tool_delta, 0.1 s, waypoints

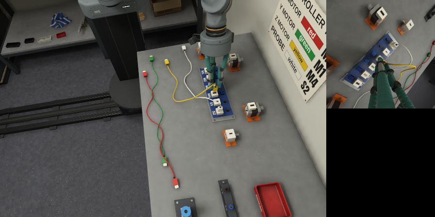R 120 707 505, 3 94 -33, 13 -33 -94, 19. Camera 774, -9 86 50, 99 11 0

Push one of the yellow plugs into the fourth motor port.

R500497509501501501488
